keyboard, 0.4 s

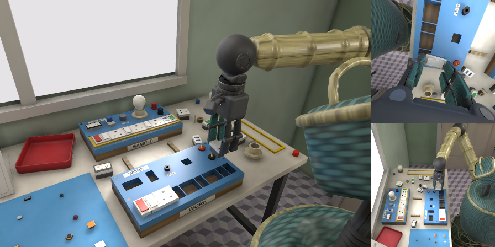R 120 385 555, 1 100 1, -49 -1 87, 43. Camera 509, 3 52 85, 100 -5 0

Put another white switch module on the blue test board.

> a62 f1 s66 q3 x9
